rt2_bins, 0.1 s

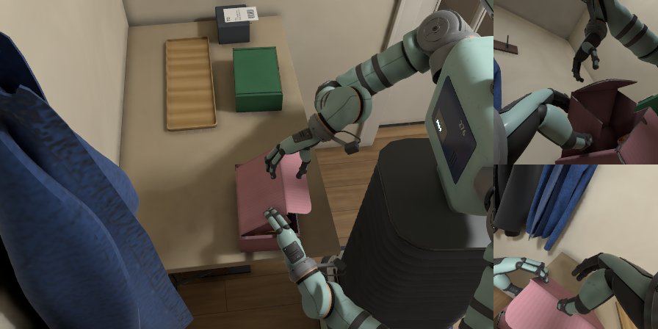R 420 27 1067, 16 27 -95, 98 5 18, 46, tips 13 10 105, 18 68 105, 3 69 105. L 443 92 969, 32 -84 -43, -42 28 -86, 44, tips 12 -12 104, 18 -71 105, 4 -67 105. Base. Camera 514 599 1881, -1 -59 -80, -100 2 -1

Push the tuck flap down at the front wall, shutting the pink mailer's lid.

0 128 127 128 128 128 128 111 128 128 128 128 128 128 128 128 128 128 127 128 128 128 128 118 129 128 128 128 128 128 128 128 129 128 128 128
